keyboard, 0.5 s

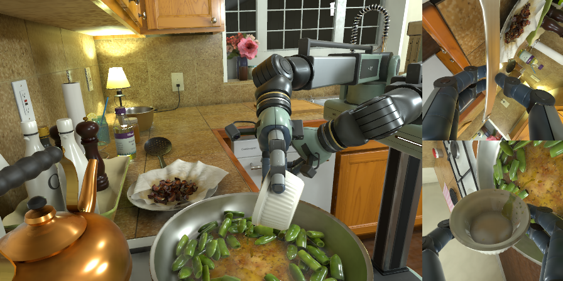R 85 208 364, -12 64 -76, 12 77 63, 78, tips 0 -51 146, 12 47 146, -12 42 146. L 125 256 606, -62 54 58, -67 -74 -3, 5, tips 0 12 144, 12 -9 145, -12 -12 147. Camera 370, -2 31 95, 100 5 0

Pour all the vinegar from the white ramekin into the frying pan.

R> a12 r1 w3 k8 e14 l12 x15 L> x5
